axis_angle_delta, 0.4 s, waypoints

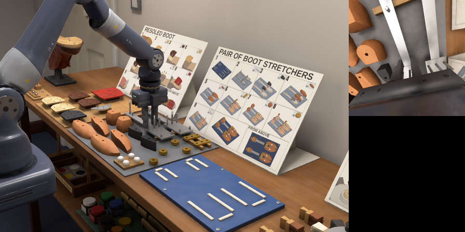R 546 22 24, 0 1 -100, 100 -6 0, 21. Base. Camera -248 -1079 577, 59 72 -36, 78 -63 2

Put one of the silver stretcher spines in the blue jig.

position: -0.7 -1.9 2.9; rotation: 0.20 -0.98 0.05 0.1; gripper: 0.0
